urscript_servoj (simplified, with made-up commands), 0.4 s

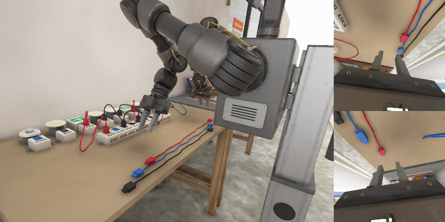R joints 120 12 -138 137 -73 6 109, 379 -328 124, 1 -56 -83, 100 1 1, 34. L joints 119 -1 -128 131 -71 16 117, 376 220 122, 1 53 -85, -100 0 -1, 34. Torso joints 744. Base. Camera -72 756 400, 53 -80 -28, -82 -57 7
right: servoj([2.1025, 0.2128, -2.4143, 2.3943, -1.2768, 0.1099, 1.8999])
right: rq_move(175)
left: servoj([2.0776, -0.0113, -2.2356, 2.2832, -1.2463, 0.2840, 2.0488])
left: rq_move(175)
set_torso([0.744])
set_base([0.000, 0.000, 0.0000])

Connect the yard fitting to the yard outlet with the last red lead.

right: servoj([1.8906, 0.1221, -2.5410, 2.3983, -1.3511, -0.0346, 2.0679])
left: servoj([1.8826, -0.2583, -2.3459, 2.2693, -1.2908, 0.2966, 2.2733])
